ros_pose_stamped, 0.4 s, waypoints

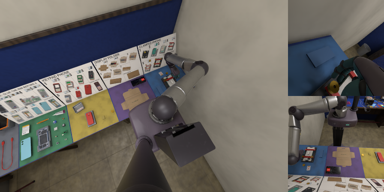R 395 -386 56, -3 -2 -100, -89 -46 4, 39, tips 15 20 124, 24 74 125, 6 74 125, -10 40 64, -22 39 57. Base. Camera -6 129 933, 33 -14 -93, -39 -92 0
pose: {position: {x: 0.3951, y: -0.3861, z: 0.0564}, orientation: {x: 0.853, y: -0.522, z: -0.009, w: 0.016}}
gripper: {position: 0.0387}
thumb: {thumb_x: 0.0145, thumb_y: 0.0202, thumb_z: 0.1238}
index: {index_x: 0.0240, index_y: 0.0739, index_z: 0.1248}
middle: {middle_x: 0.0060, middle_y: 0.0739, middle_z: 0.1253}
ring: {ring_x: -0.0100, ring_y: 0.0404, ring_z: 0.0636}
little: {little_x: -0.0217, little_y: 0.0389, little_z: 0.0569}
base: {forward: 0.0000, left: 0.0000, turn_left: 0.000}

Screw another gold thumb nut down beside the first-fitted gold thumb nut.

pose: {position: {x: 0.3931, y: -0.3839, z: 0.0570}, orientation: {x: 1.000, y: -0.008, z: -0.001, w: 0.017}}
gripper: {position: 0.0395}
thumb: {thumb_x: 0.0146, thumb_y: 0.0199, thumb_z: 0.1238}
index: {index_x: 0.0240, index_y: 0.0738, index_z: 0.1248}
middle: {middle_x: 0.0060, middle_y: 0.0746, middle_z: 0.1253}
ring: {ring_x: -0.0100, ring_y: 0.0404, ring_z: 0.0654}
little: {little_x: -0.0214, little_y: 0.0389, little_z: 0.0596}
base: {forward: -0.0001, left: 0.0000, turn_left: 0.000}
